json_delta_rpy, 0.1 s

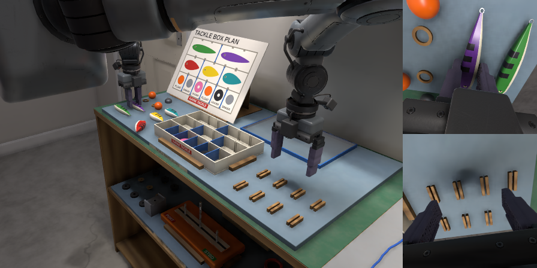R 447 -298 97, 0 0 -100, 1 -100 0, 93. L 404 418 34, 0 0 -100, -100 0 0, 27. Base. Camera -153 -692 510, 56 70 -45, 78 -62 1

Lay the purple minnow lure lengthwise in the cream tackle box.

{"left": {"grip": 0.00}}
